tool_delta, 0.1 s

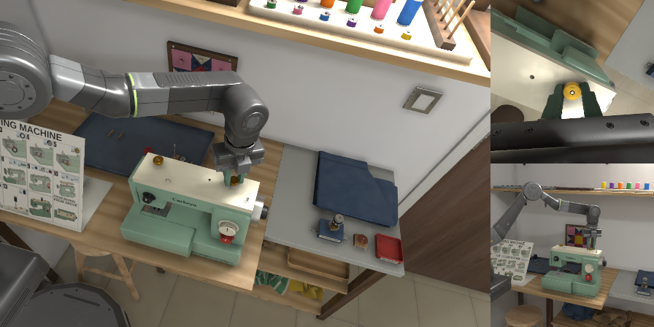R 45 607 448, 0 100 0, 95 0 32, 25. Base. Camera 892, 9 77 63, 99 -12 0

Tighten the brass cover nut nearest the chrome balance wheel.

R500500501500500539492 B500500500
